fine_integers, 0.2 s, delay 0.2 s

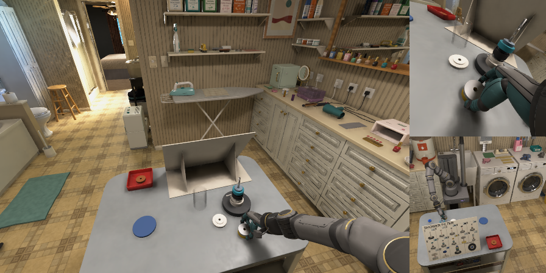R 397 -100 875, 0 34 -94, 100 -1 0, 27, tips 13 12 104, 12 67 106, 5 36 62. Base. Camera 27 138 1537, 84 -19 -51, -22 -98 0
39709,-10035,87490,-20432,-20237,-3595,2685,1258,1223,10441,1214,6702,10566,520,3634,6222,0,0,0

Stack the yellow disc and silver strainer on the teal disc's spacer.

39708,-10045,87494,-20464,-20217,-3605,1120,1355,1823,10346,1334,6165,10467,520,3638,5841,9,-24,2
